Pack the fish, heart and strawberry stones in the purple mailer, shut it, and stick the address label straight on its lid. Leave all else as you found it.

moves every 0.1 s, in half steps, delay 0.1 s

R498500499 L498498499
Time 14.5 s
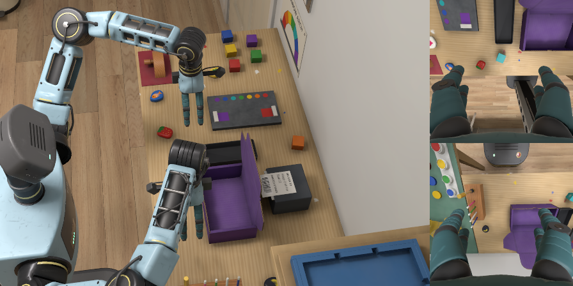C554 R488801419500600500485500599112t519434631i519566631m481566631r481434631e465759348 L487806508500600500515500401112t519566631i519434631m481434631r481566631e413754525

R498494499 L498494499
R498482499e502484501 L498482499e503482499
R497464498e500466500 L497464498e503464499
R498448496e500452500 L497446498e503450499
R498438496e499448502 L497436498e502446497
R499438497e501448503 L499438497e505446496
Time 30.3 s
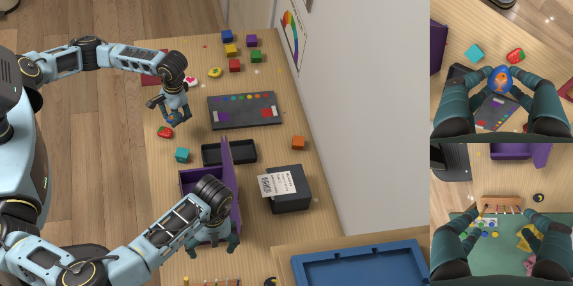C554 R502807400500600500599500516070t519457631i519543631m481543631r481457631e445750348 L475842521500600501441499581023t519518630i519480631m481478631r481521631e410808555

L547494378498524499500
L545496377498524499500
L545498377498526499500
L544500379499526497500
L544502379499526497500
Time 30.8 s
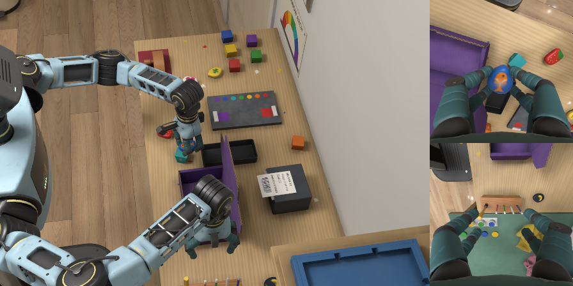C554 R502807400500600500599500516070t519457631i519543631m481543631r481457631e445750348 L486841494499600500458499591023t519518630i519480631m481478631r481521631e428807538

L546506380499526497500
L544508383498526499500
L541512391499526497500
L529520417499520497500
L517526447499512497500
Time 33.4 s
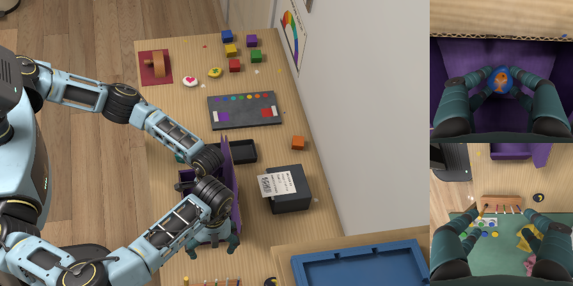C554 R502807400500600500599500516070t519457631i519543631m481543631r481457631e445750348 L500867462500600500481500598023t519518630i519480631m481478631r481521631e438808507

hold
hold
hold
L497498501
Le510480506
Le517464511
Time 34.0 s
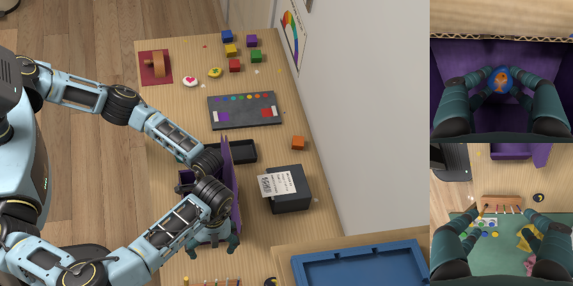C554 R502807400500600500599500516070t519457631i519543631m481543631r481457631e445750348 L500869462500600500481500598023t519518630i519480631m481478631r481521631e438809507

Le519454512
Lt500494498i500509497m500510497r500490497e516454508
Lt500498499i500504499m500504499r500496499
L498494503t500501500i500499500m500499500r500501500
L498478503t500503500i500497500m500497500r500503500
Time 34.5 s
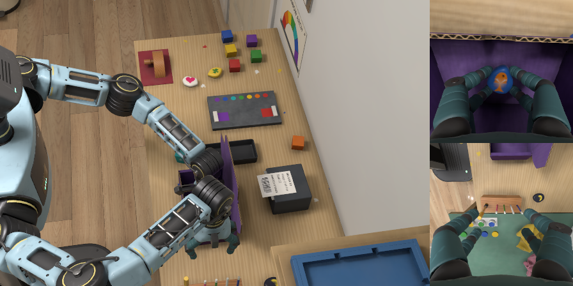C554 R502807400500600500599500516070t519457631i519543631m481543631r481457631e445750348 L500869462500600500481500598023t519519630i519479631m481478631r481521631e441801510

L499456502t500505500i500495500m500495500r500505500
L497428501t500514500i500487500m500488500r500512500
L494408501i500490500m500491500r500510500
L491398506t500508500m500494500r500507500
L488402516497498501500i500498500
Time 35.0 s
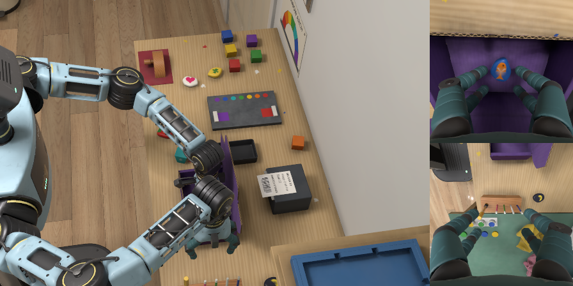C554 R502807400500600500599500516070t519457631i519543631m481543631r481457631e445750348 L500858462500600500481500598046t519531631i519469631m481469631r481531631e442796513

L478418531477490499500r500501500
L468436546450480497500
L459446564426466498500
L456448576409452501500e392546661
L458452585404442505500
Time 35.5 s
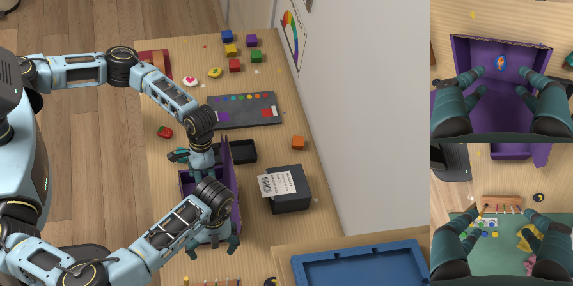C554 R502807400500600500599500516070t519457631i519543631m481543631r481457631e445750348 L495840468504597476471524592050t519533631i519467631m481467631r481533631e436794533

L460458586405436508500
L464468586407432512500
L468474587409428513500
L474482590410426511500
L476486589413424511500
